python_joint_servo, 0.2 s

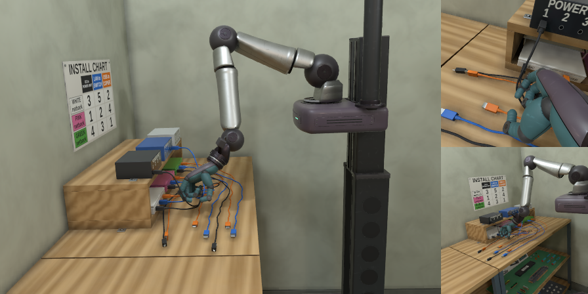R joints 0 70 27 111 6 -41 5, 489 259 51, 1 48 -87, 100 -3 0, 11, tips 18 28 107, 17 66 108, 6 43 74, -10 40 66, -21 39 60. Torso joints 848. Base. Camera 341 1432 496, 5 -97 -22, -100 -4 -5
arm.servo_j([0.006, 1.226, 0.478, 1.937, 0.104, -0.715, 0.096])
arm.gripper.move(0.011)
arm.move_thumb(0.018, 0.028, 0.107)
arm.move_index(0.017, 0.066, 0.108)
arm.move_middle(0.006, 0.043, 0.074)
arm.move_ring(-0.010, 0.040, 0.066)
arm.move_little(-0.021, 0.039, 0.060)
torso.move(0.848)
base.move(0.000, 0.000, 0.000)

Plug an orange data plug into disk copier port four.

arm.servo_j([0.012, 1.272, 0.472, 1.907, 0.056, -0.715, 0.096])
arm.gripper.move(0.012)
arm.move_thumb(0.018, 0.028, 0.106)
arm.move_index(0.018, 0.066, 0.107)
arm.move_little(-0.022, 0.039, 0.060)
